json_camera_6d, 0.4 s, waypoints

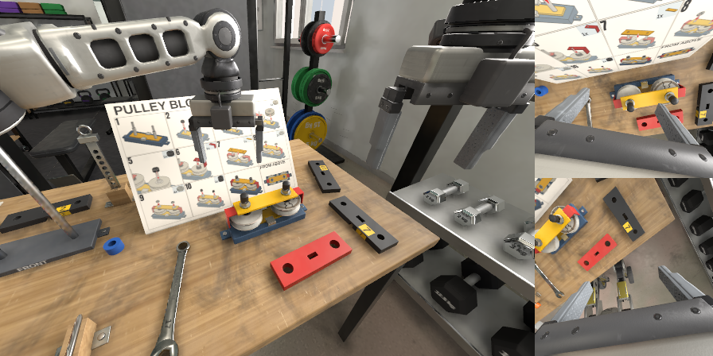R 201 -26 254, 0 81 58, 100 0 0, 110. L -78 -47 417, 0 81 58, 100 0 0, 110. Base. Head 0 36. Camera 379, 0 -81 -58
{"right": {"position": [0.201, -0.026, 0.254], "rotation": [-0.003, -0.582, 0.814, 1.000, -0.002, 0.003], "gripper": 0.110}, "left": {"position": [-0.078, -0.047, 0.417], "rotation": [-0.003, -0.582, 0.813, 1.000, -0.002, 0.003], "gripper": 0.110}, "base": [0.000, 0.000, 0.000], "head": [-0.003, 0.621]}

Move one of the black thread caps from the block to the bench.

{"right": {"position": [0.189, -0.033, 0.263], "rotation": [-0.003, -0.582, 0.814, 1.000, -0.002, 0.003], "gripper": 0.070}, "left": {"position": [-0.083, -0.046, 0.416], "rotation": [0.145, -0.576, 0.805, 0.989, 0.084, -0.118], "gripper": 0.110}, "base": [0.000, 0.000, 0.000], "head": [-0.004, 0.621]}
